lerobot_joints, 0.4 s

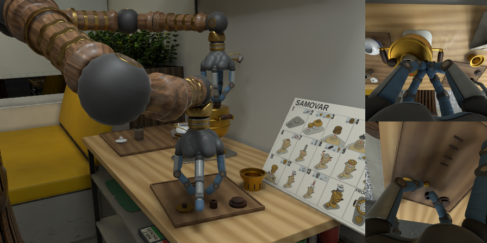R joints 82 69 -112 124 60 -85 78, 482 -369 52, 0 0 -100, 86 -51 0, 27, tips 0 -24 179, 146 0 157, 0 23 178, -146 0 157. L joints 14 90 -95 75 92 -85 -163, 763 -33 247, 0 0 -100, 72 -70 0, 6, tips 0 13 178, 12 0 178, 0 -12 178, -12 1 178. Torso joints 387. Base. Camera 38 -1150 451, 44 87 -22, 89 -46 -4
{"right_j1.pos": 82.0, "right_j2.pos": 69.2, "right_j3.pos": -111.6, "right_j4.pos": 124.3, "right_j5.pos": 60.5, "right_j6.pos": -85.2, "right_j7.pos": 78.5, "right_grip.pos": 14, "right_thumb_x.pos": 0.0, "right_thumb_y.pos": -23.6, "right_thumb_z.pos": 178.6, "right_index_x.pos": 146.1, "right_index_y.pos": 0.1, "right_index_z.pos": 157.3, "right_middle_x.pos": 0.5, "right_middle_y.pos": 23.2, "right_middle_z.pos": 178.4, "right_ring_x.pos": -146.0, "right_ring_y.pos": 0.1, "right_ring_z.pos": 157.4, "left_j1.pos": 14.1, "left_j2.pos": 90.3, "left_j3.pos": -94.7, "left_j4.pos": 75.2, "left_j5.pos": 91.6, "left_j6.pos": -85.4, "left_j7.pos": -163.2, "left_grip.pos": 3, "left_thumb_x.pos": 0.0, "left_thumb_y.pos": 12.8, "left_thumb_z.pos": 178.0, "left_index_x.pos": 12.1, "left_index_y.pos": -0.2, "left_index_z.pos": 177.8, "left_middle_x.pos": -0.1, "left_middle_y.pos": -12.5, "left_middle_z.pos": 178.3, "left_ring_x.pos": -11.6, "left_ring_y.pos": 0.6, "left_ring_z.pos": 178.1, "t1.pos": 387.2, "forward.pos": 0.0, "left.pos": 0.0, "turn_left.pos": 0.0}

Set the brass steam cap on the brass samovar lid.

{"right_j1.pos": 82.1, "right_j2.pos": 69.1, "right_j3.pos": -111.8, "right_j4.pos": 124.3, "right_j5.pos": 60.3, "right_j6.pos": -85.1, "right_j7.pos": 78.5, "right_grip.pos": 14, "right_thumb_x.pos": 0.0, "right_thumb_y.pos": -23.7, "right_thumb_z.pos": 178.6, "right_index_x.pos": 145.8, "right_index_y.pos": 0.1, "right_index_z.pos": 157.2, "right_middle_x.pos": 0.5, "right_middle_y.pos": 23.8, "right_middle_z.pos": 178.4, "right_ring_x.pos": -145.7, "right_ring_y.pos": 0.1, "right_ring_z.pos": 157.2, "left_j1.pos": 14.3, "left_j2.pos": 90.8, "left_j3.pos": -94.7, "left_j4.pos": 75.6, "left_j5.pos": 92.0, "left_j6.pos": -85.5, "left_j7.pos": -137.4, "left_grip.pos": 0, "left_thumb_x.pos": 0.0, "left_thumb_y.pos": 12.2, "left_thumb_z.pos": 177.9, "left_index_x.pos": 11.6, "left_index_y.pos": -0.1, "left_index_z.pos": 177.6, "left_middle_x.pos": 0.1, "left_middle_y.pos": -11.2, "left_middle_z.pos": 177.9, "left_ring_x.pos": -12.0, "left_ring_y.pos": -0.2, "left_ring_z.pos": 178.0, "t1.pos": 388.6, "forward.pos": 0.0, "left.pos": 0.1, "turn_left.pos": 0.0}
